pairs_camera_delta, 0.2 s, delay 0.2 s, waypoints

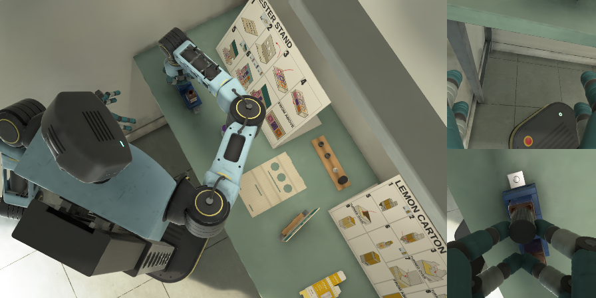R -139 -235 1377, -1 26 97, 97 -23 7, 17, tips 18 -15 130, 19 18 131, -19 4 126, -19 -5 126. L -348 -133 1444, 72 -9 69, 49 77 -41, 112, tips 19 66 131, 19 -66 131, -19 -66 131, -19 66 131. Base. Camera 2177, 0 -24 -97

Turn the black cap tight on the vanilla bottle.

R: position x=+0 y=+0 z=+0 rotation rx=-0.1 ry=-0.2 rz=-0.1 grip=+4 thumb thumb_x=+0 thumb_y=-3 thumb_z=+0 index index_x=+0 index_y=+3 index_z=+0 middle middle_x=+0 middle_y=+3 middle_z=+0 ring ring_x=+0 ring_y=-3 ring_z=+0 | L: position x=+0 y=+0 z=+0 rotation rx=+0.0 ry=+0.1 rz=+0.6 | base forward=+0 left=+0 turn_left=+0.0
